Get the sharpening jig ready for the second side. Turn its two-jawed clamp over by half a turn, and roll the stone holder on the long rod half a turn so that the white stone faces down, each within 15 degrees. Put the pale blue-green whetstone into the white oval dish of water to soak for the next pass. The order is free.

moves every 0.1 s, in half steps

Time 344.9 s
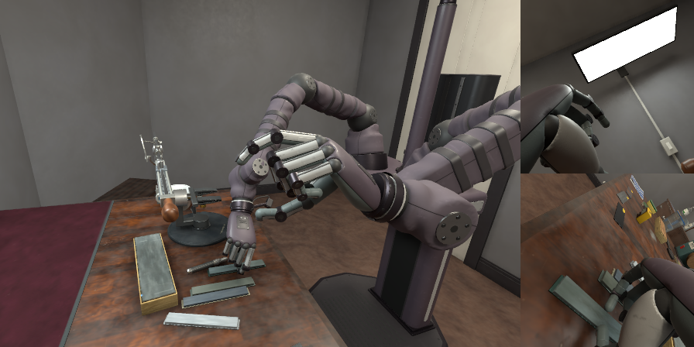C520 R489626409475597492530500405008t516524622i517558623m507536568r491536559l477534553e532511493 L499537336405533497532594511045t515501640i515416640m507465580r491468570l478468563e633497369

R533496522
R521498516500496500500
hold
hold
hold
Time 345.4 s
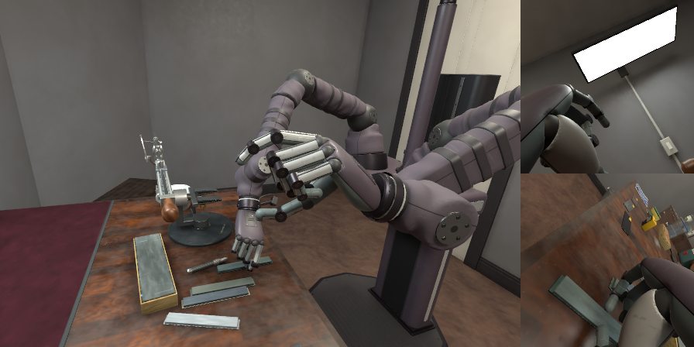C520 R493626412475596491533500406008t516524622i517558623m507536568r491536559l477534553e532509495 L499537336406533497532594511045t515501640i515416640m507465580r491468570l478468563e633497369

hold
Ri500496499m500501500l500501500
Rt500501500i500499500l500501500
Rt500499500i500501500m500499500l500499500
Rt499496500i500503499m500499500l500499500
Rt499494500i499506500
